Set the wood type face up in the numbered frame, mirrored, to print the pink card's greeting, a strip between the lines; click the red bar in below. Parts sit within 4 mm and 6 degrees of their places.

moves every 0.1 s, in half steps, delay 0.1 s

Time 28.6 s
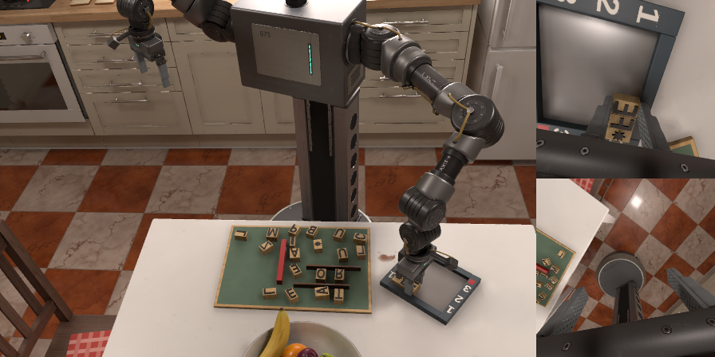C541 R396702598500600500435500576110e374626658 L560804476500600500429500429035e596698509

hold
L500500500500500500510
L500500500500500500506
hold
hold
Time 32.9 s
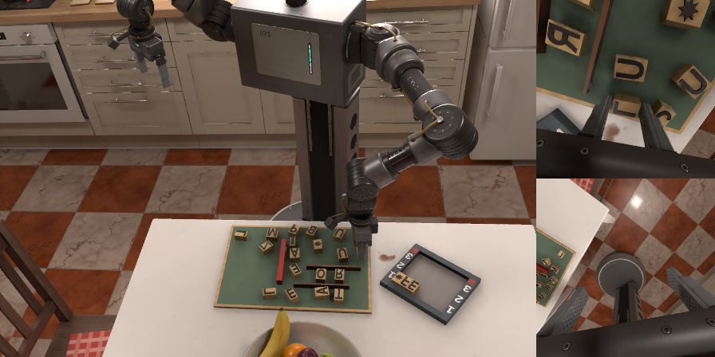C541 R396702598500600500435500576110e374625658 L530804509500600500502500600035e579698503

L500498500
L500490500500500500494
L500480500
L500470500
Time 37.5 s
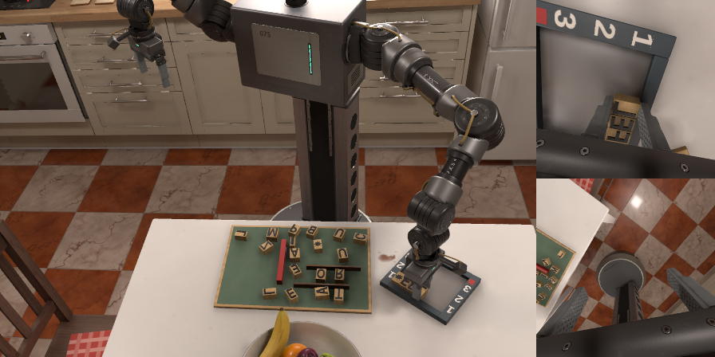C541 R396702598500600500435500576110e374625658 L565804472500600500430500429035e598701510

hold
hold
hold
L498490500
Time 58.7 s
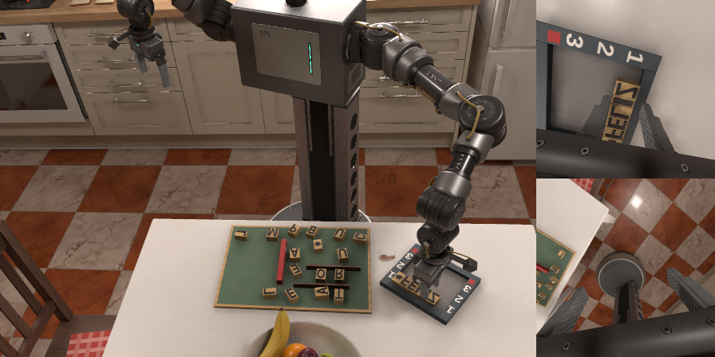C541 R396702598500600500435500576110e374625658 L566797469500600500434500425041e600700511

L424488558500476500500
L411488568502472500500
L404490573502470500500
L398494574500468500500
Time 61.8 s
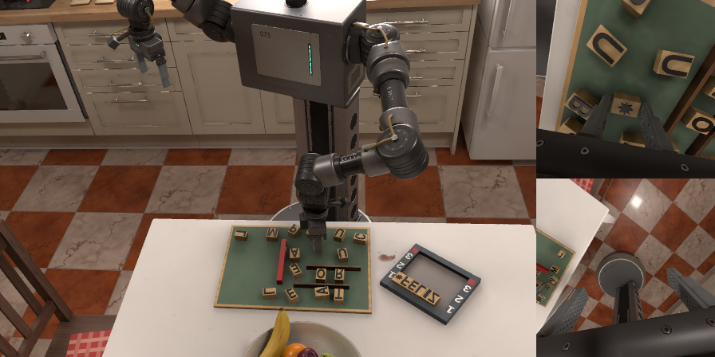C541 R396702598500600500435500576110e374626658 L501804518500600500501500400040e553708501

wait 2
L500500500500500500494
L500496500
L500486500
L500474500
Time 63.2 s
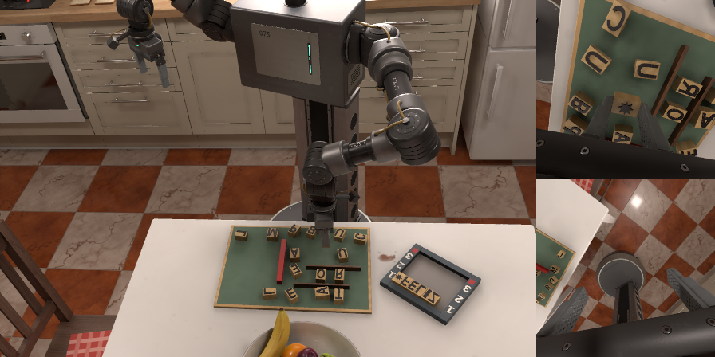C541 R396702598500600500435500576110e374625658 L510793511500600500491500400035e565696500

L600494425500530500500
L606496422500532500500
L607498420498532500500
L607500420498532500500
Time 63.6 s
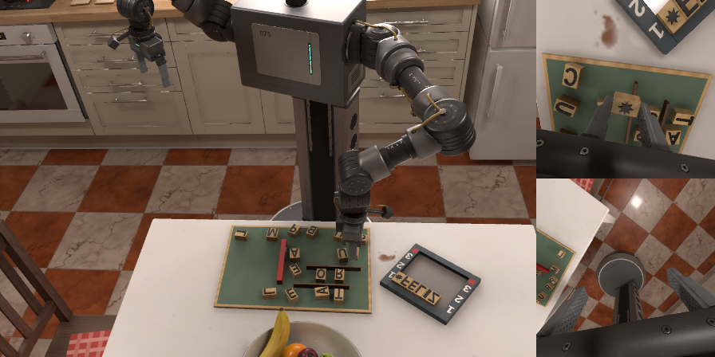C541 R396702598500600500435500576110e374625658 L530792496500600501471501404035e585694504

L607502420500532500500
L607506420500532498500
L606508420498532498500e539496519
L602510422498532500500e526492514
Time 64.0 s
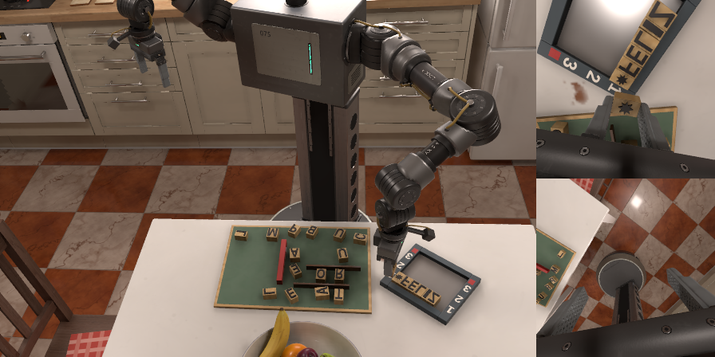C541 R396702598500600500435500576110e374625658 L552793480500600501450501413035e597693509

L596512427498530500500
L586512437500526498500
L569514449500522498500
L547512463498516500500
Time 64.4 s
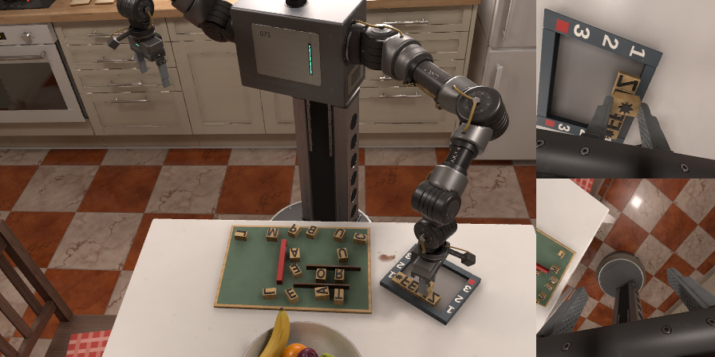C541 R396702598500600500435500576110e374626658 L570795466500600501435501424035e598694510

L529512478498510500500
L515508490
L505504495
hold
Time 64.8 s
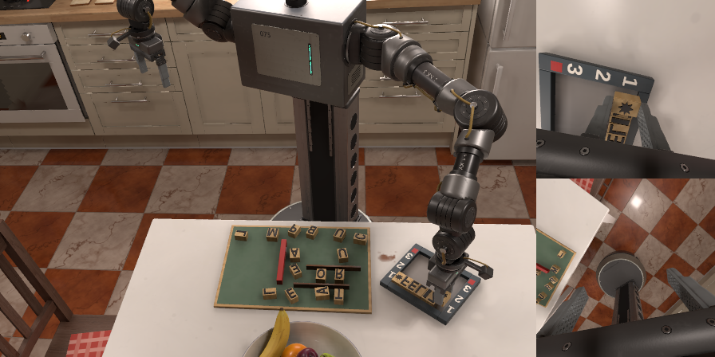C541 R396702598500600500435500576110e374626658 L576797462500600500430500429035e597695509

hold
hold
L498512502
L498522502
L497522505
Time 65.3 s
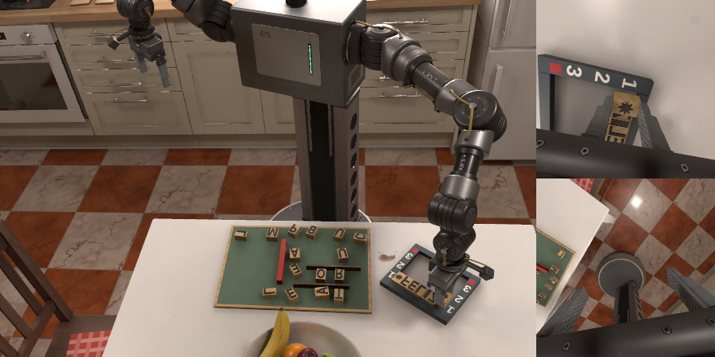C541 R396702598500600500435500576110e374626658 L576799462500600500430500429035e597696509

L495514505
L494510503
L498512502
L500514500
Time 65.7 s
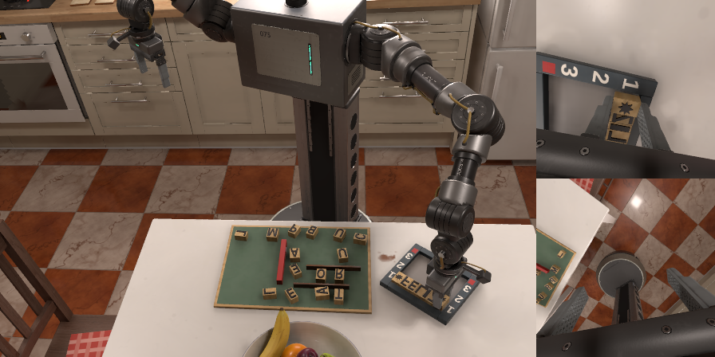C541 R396702598500600500435500576110e374626658 L575802462500600500430500429035e596698509

L500516498
L497512496
L500508498
hold
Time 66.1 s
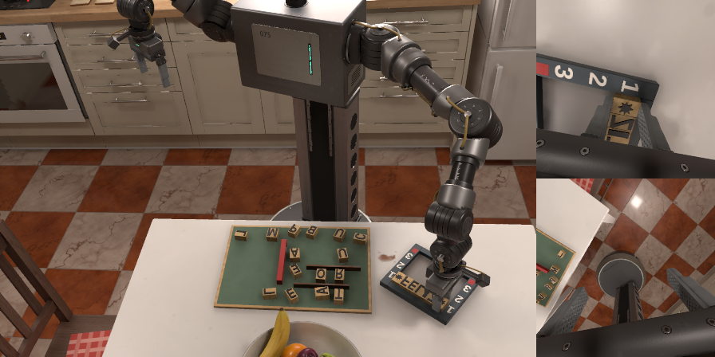C541 R396702598500600500435500576110e374626658 L575804462500600500430500429035e595699508

hold
hold
L500502500
hold
hold
hold
L500500500
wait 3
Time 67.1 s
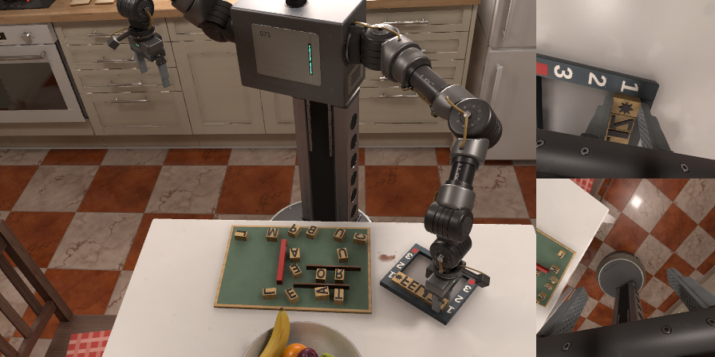C541 R396702598500600500435500576110e374626658 L575804462500600500430500429035e595699508

L500500500500500500510
L500500500500500500505
hold
hold
hold
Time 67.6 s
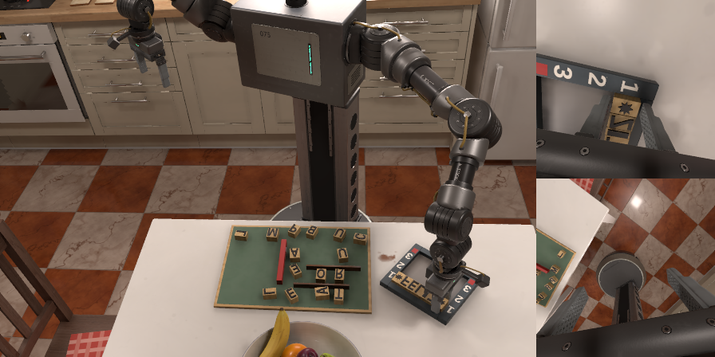C541 R396702598500600500435500576110e374626658 L575804462500600500430500429040e595699508

L500492500
L500482500
L496472503
L491466505500498500500
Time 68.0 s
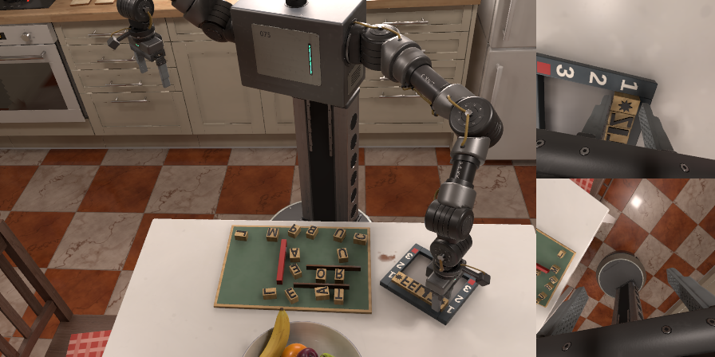C541 R396702598500600500435500576110e374626658 L575802462500600500430500429040e596698509

L478468515500492500500
L461476526500486500500
L441484539500480500500
L424486549502474500500
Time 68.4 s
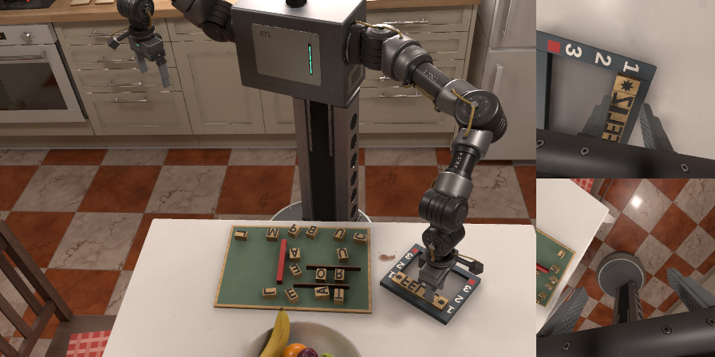C541 R396702598500600500435500576110e374626658 L567796467500600500437500423040e598695510

L409488558502468500500
L398492565500466500500e472498486
L395496568500464500500e459502480
L391498571500462500500e450506479
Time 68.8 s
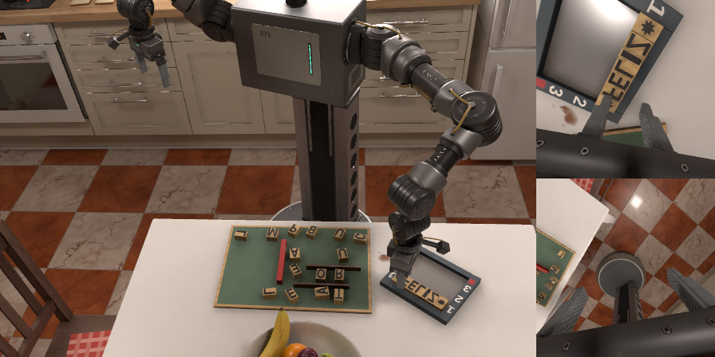C541 R396702598500600500435500576110e374626658 L548794479500600499456500410040e593695507

L397504568502464500500e442514478
L404506563502466500500e438512479
L419510552500470502500e443510482
L434514544500476502500e452516487
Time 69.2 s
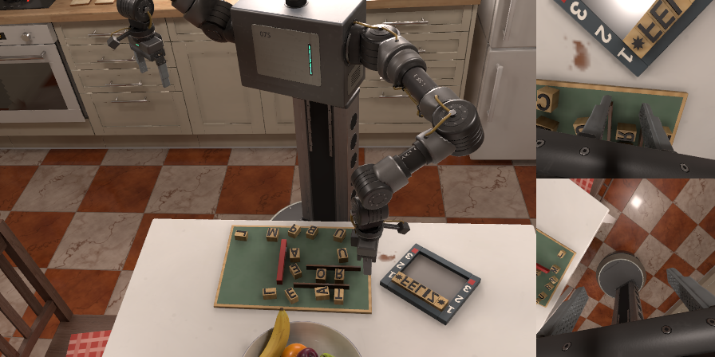C541 R396702598500600500435500576110e374626658 L529796492500600500478500402040e581698503

L454514531500484500500
L471514520502490500500
L487510510
L494504503
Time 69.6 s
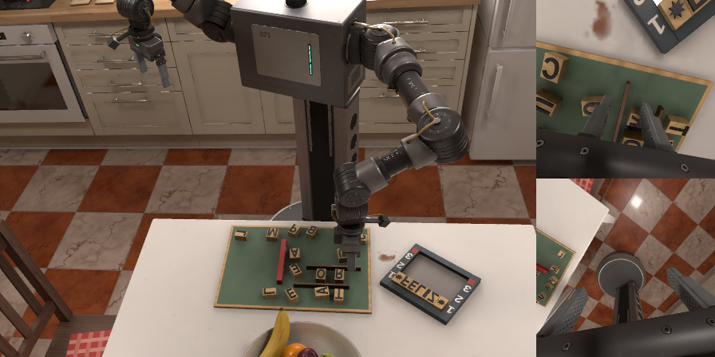C541 R396702598500600500435500576110e374626658 L522798496501600500487500401040e575700502

hold
L500500500
hold
L500500500500500500482
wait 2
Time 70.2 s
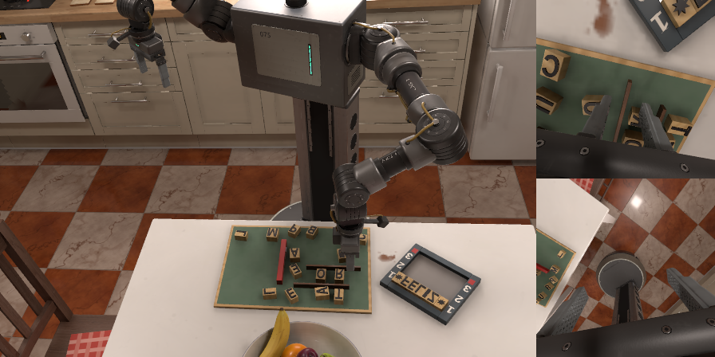C541 R396702598500600500435500576110e374626658 L522798496500600500486501401040e575700502

hold
hold
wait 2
L502502500
L502508500
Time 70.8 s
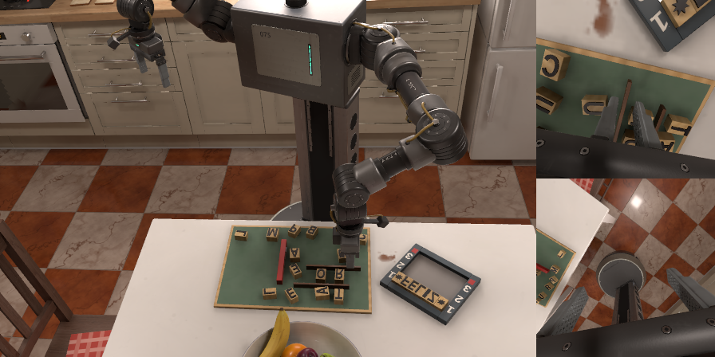C541 R396702598500600500435500576110e374626658 L522798496500600500486500401022e575700502

L502520500
L500528500
L500528500
L500520500
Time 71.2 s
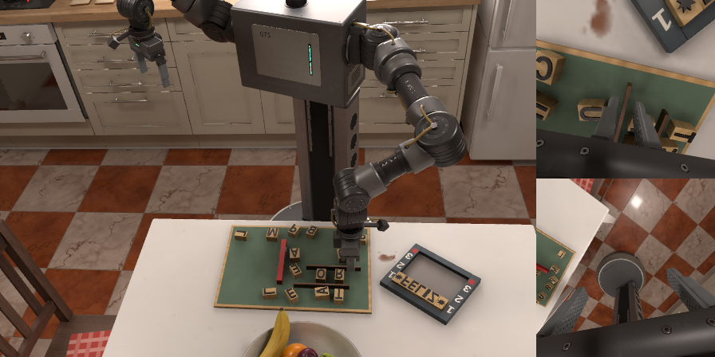C541 R396702598500600500435500576110e374626658 L522803496500600501486501401022e574703502

L500510502
L500504502
hold
hold
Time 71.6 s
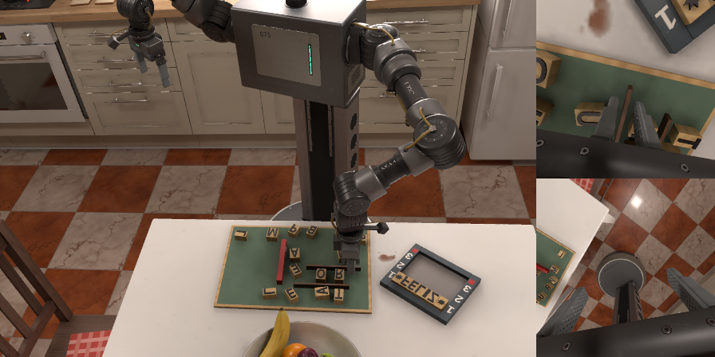C541 R396702598500600500435500576110e374626658 L522805496500600500486501401022e574704502

L500500500500500500478
hold
hold
hold
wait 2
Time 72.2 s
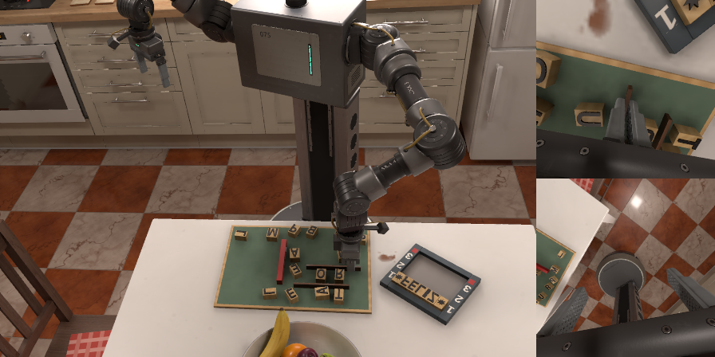C541 R396702598500600500435500576110e374626658 L522805496500600500486501401005e574704502

L500496500
L500488500
L500478500
L500470500
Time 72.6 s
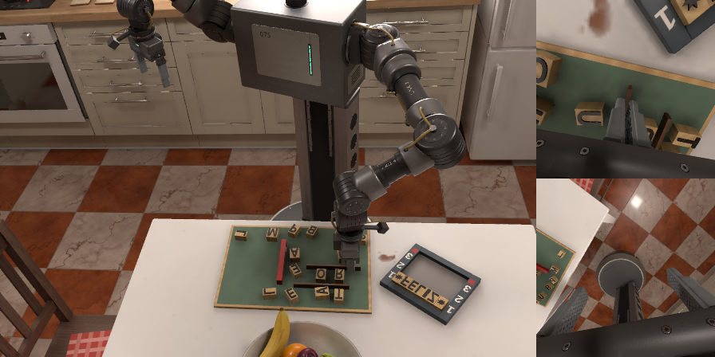C541 R396702598500600500435500576110e374626658 L522803496500600500486500401005e574703502

L502464500
L506462497
L517466493500504500500
L534474487500508500500
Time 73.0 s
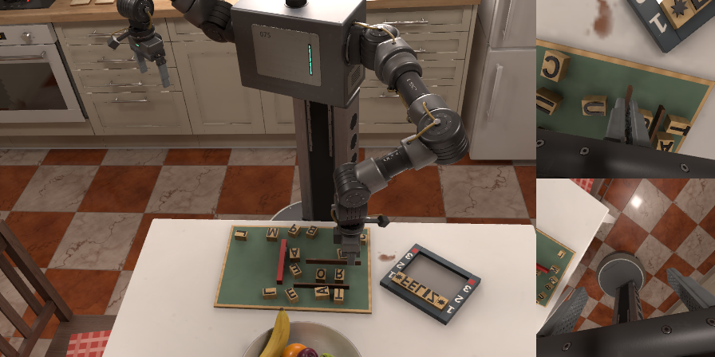C541 R396702598500600500435500576110e374626658 L523796496500600500486500401005e577699502

L554484480500512500500e546480511
L577490471500516500500e563482519
L595492462500520500500e574486525
L607496460500522500500e582486535
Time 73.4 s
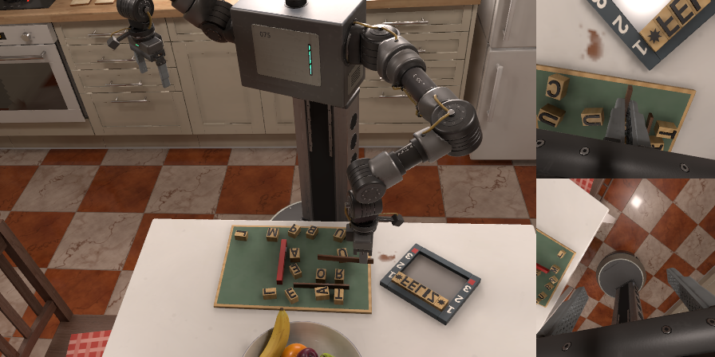C541 R396702598500600500435500576110e374626658 L535793491500600500477500403005e589696506

L615498457500522500500
L619504456500524500500
L617508455500524500500
L609510456498524500500
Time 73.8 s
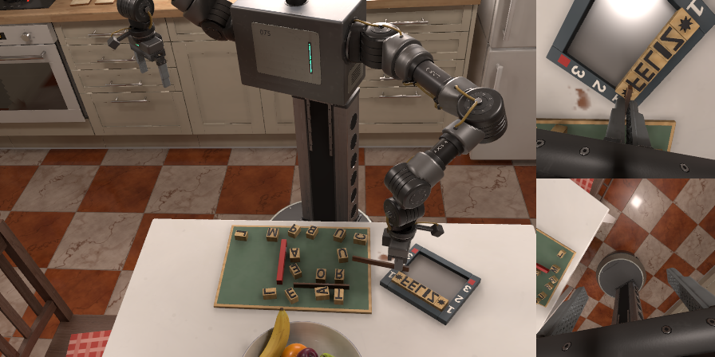C541 R396702598500600500435500576110e374625658 L558793483500600501461501408005e603694513

L599512461498522498500
L584516469498518498500
L563516477500514500500
L542516484500508500500
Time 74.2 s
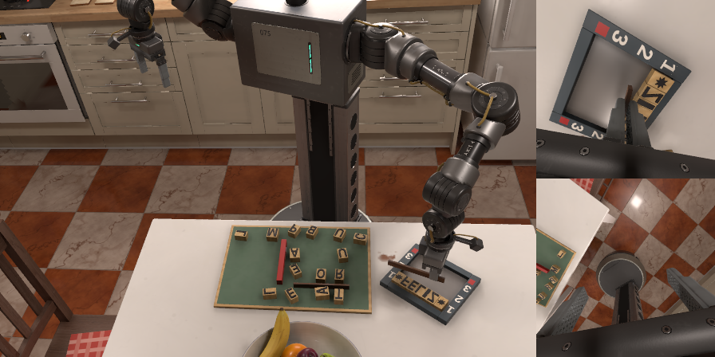C541 R396702598500600500435500576110e374625658 L577796475500600500449500414005e609696517

L523512491
L510508497498502498500
hold
hold
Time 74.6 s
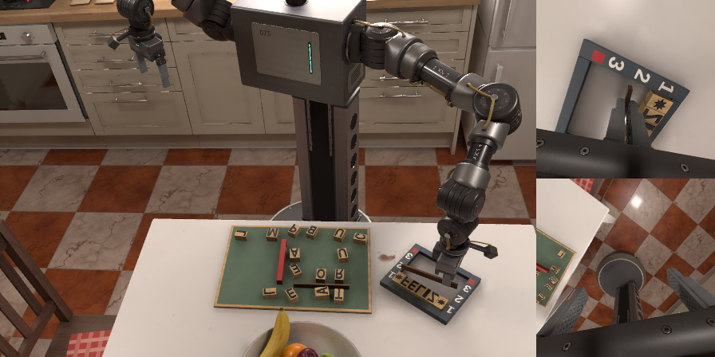C541 R396702598500600500435500576110e374625658 L581798473500600500446500416005e610696517

L500500500
L500512500
L500524500
L500528500
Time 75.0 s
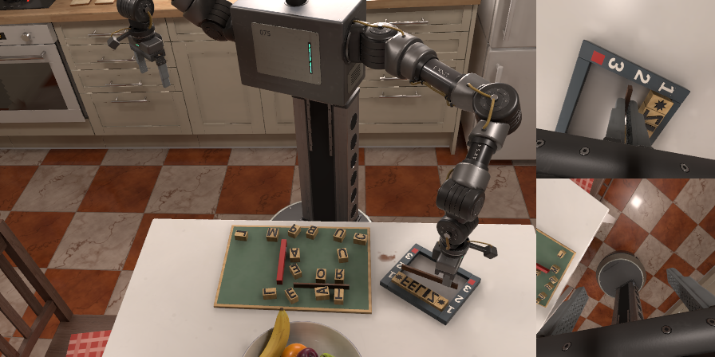C541 R396702598500600500435500576110e374625658 L581800473500600500446500416005e609697516

L500524498500504500500
L495518493500514500500
L490514489500526500500
L488510488500530500500e477498483
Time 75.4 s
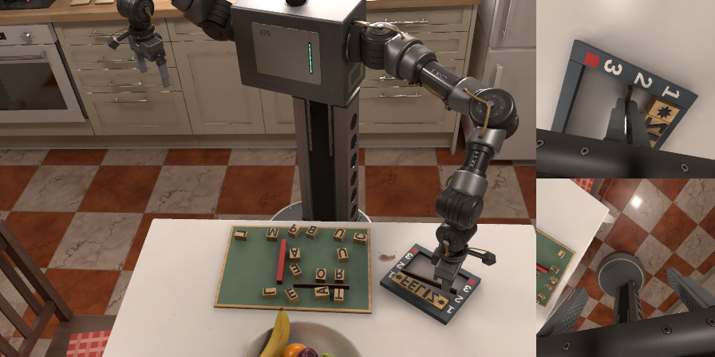C541 R396702598500600500435500576110e374625658 L581804472500600500441500419005e606699515

L490506489500526500500
L495500493500514500500
L497502496
hold
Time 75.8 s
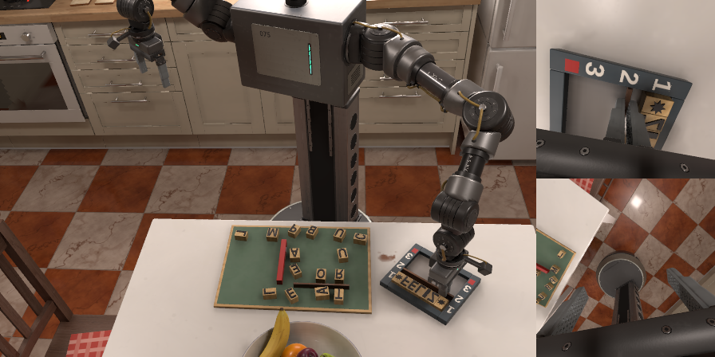C541 R396702598500600500435500576110e374626658 L579805471500600500430500429005e604699513

hold
hold
L500500500500502500510
L500500500500502500508
hold
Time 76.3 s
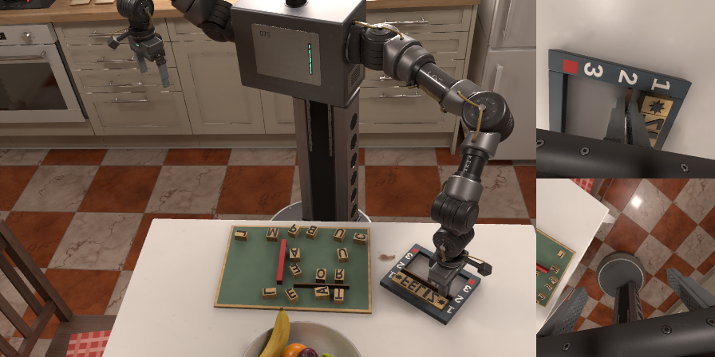C541 R396702598500600500435500576110e374626658 L579805471500600500429500429010e603699513

hold
L500494500
L500482500
L496478515
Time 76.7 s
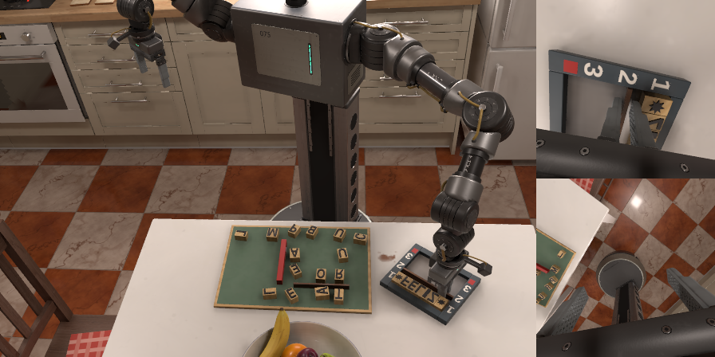C541 R396702598500600500435500576110e374626658 L579804470500600500429500429013e604698513

L488482540
L480494557
L474502560
L479514548
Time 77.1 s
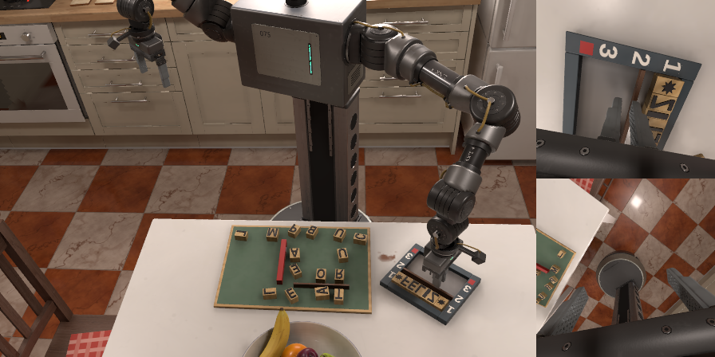C541 R396702598500600500435500576110e374626658 L576802480500600500429500429013e609697516

L487524524
L494528503
L490522489
L486510486
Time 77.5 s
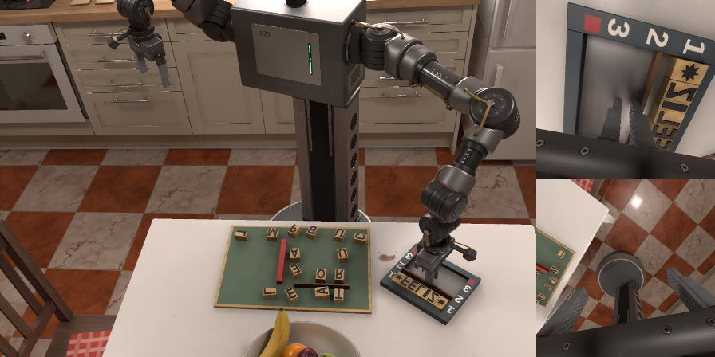C541 R396702598500600500435500576110e374626658 L573807482501600500429501429013e608699516

L484502484
L486500488
L493500491
L497500496
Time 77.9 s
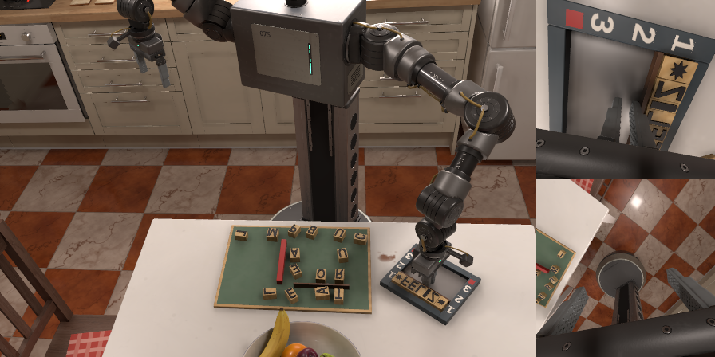C541 R396702598500600500435500576110e374626658 L571807480501600500429501429012e605700514

hold
L502494502
L505482505
L507468507
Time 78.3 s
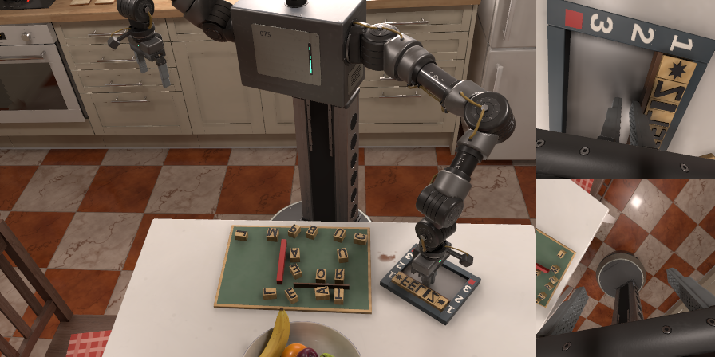C541 R396702598500600500435500576110e374626658 L571806480500600500429500429013e606699514

L510458511
L509462509
hold
L500496502
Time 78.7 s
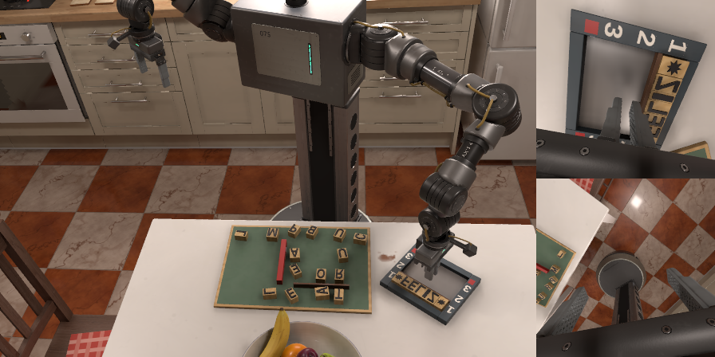C541 R396702598500600500435500576110e374626658 L573799482500600500429500429013e610696517

hold
hold
L497494505500494500528
L491488509500486500500
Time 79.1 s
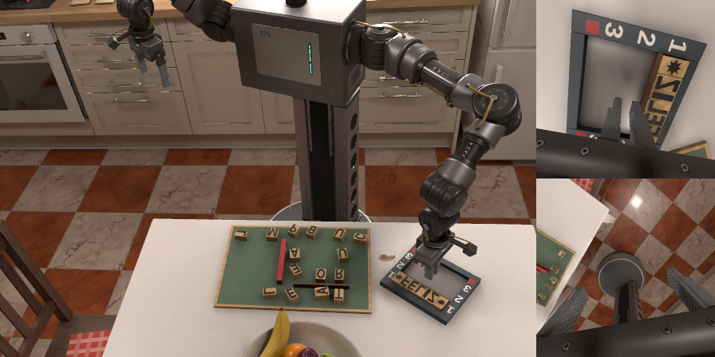C541 R396702598500600500435500576110e374626658 L572799482500600500430500428015e609696517

L481486519500472500500
L470486529500460500500e500490500
L457486541500442500500
L447486550500426500500
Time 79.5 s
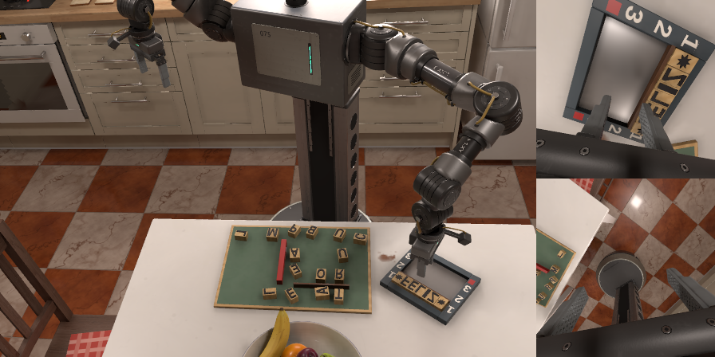C541 R396702598500600500435500576110e374625658 L567796487500600500452500412041e609695517

L438490562500414500500
L435492566500408500500
L433494566500406500500e471504480
L433498566500404502500e460502476
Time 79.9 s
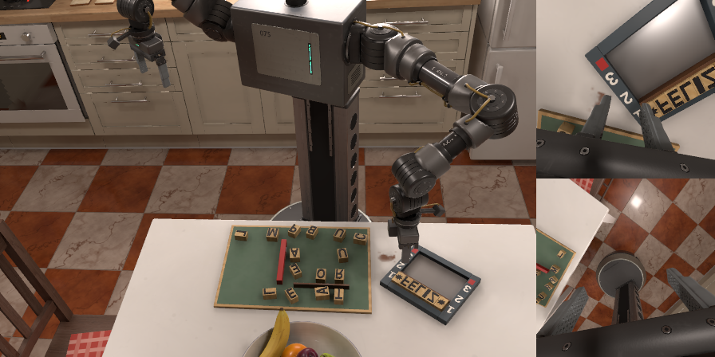C541 R396702598500600500435500576110e374625658 L554794500501600499512499401041e605696514

L433500566502404502500
L431502567502404502500
L434506562502408500500
L442510557500416500500
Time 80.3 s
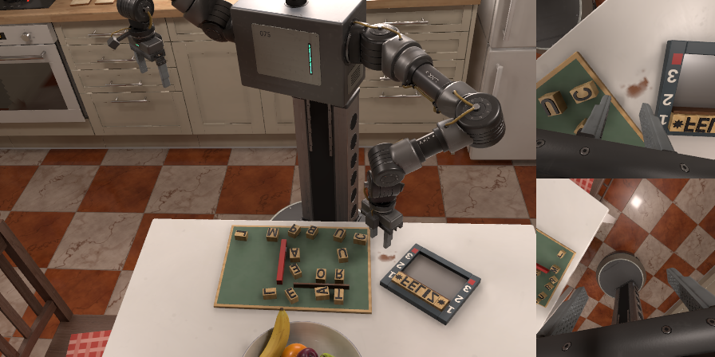C541 R396702598500600500435500576110e374625658 L541795513500600500569500428041e595699508

L452512547500430500500
L463512538500446500500
L475512526500464500500
L486512514500478502500e479506495
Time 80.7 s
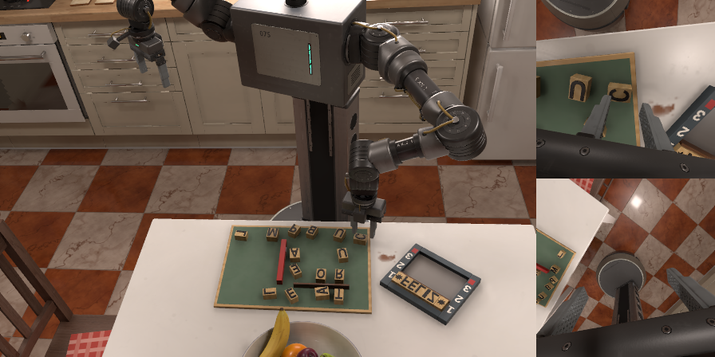C541 R396702598500600500435500576110e374625658 L533797521501600500592499461041e585703505

L493508507
hold
hold
hold
L502514500
